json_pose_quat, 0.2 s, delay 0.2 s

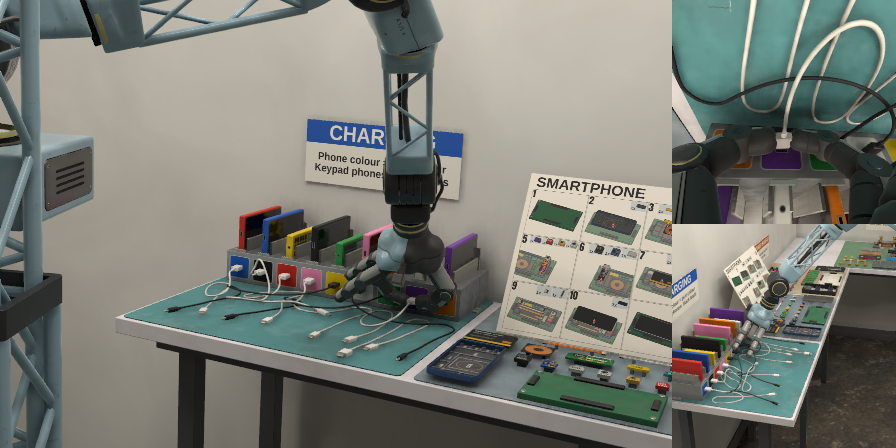R 700 -512 26, 46 -5 -88, 22 97 6, 10, tips 0 -18 157, 30 126 155, 0 15 160, -30 126 155. Camera -938 -542 495, 97 10 -20, 12 -99 5
{"arm": {"position": [0.700, -0.512, 0.026], "rotation": [0.240, 0.113, 0.964, 0.002], "gripper": 0.010, "thumb": [0.000, -0.018, 0.157], "index": [0.030, 0.126, 0.155], "middle": [0.000, 0.015, 0.160], "ring": [-0.030, 0.126, 0.155]}}

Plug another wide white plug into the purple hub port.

{"arm": {"position": [0.702, -0.512, 0.025], "rotation": [0.240, 0.114, 0.964, 0.001], "gripper": 0.000, "thumb": [0.000, -0.010, 0.152], "index": [0.030, 0.126, 0.156], "middle": [0.000, 0.001, 0.152]}}
